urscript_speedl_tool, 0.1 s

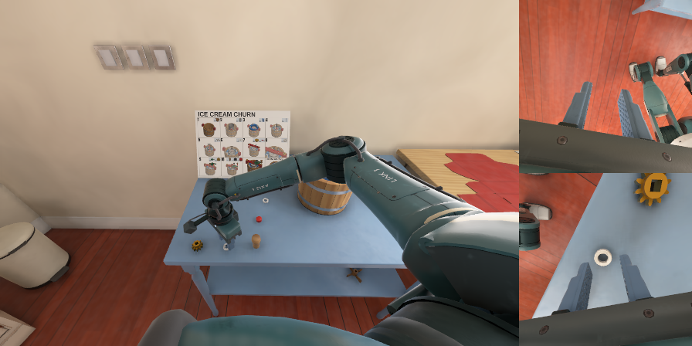R -103 531 317, 0 100 0, -69 1 73, 36. L -444 231 114, 0 100 0, 100 0 -5, 34. Base. Head -23 39. Camera 562, 0 63 78, 100 0 0

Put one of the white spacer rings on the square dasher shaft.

speedl(in_tool([0.007, -0.001, 0.050, 0.00, 0.00, 0.00]), a=5) # right
rq_move(171) # right
speedl(in_tool([0.000, 0.000, 0.000, 0.00, 0.00, 0.00]), a=5) # left
rq_move(176) # left
set_base([0.000, 0.000, 0.00])
set_head([0.00, 0.00])
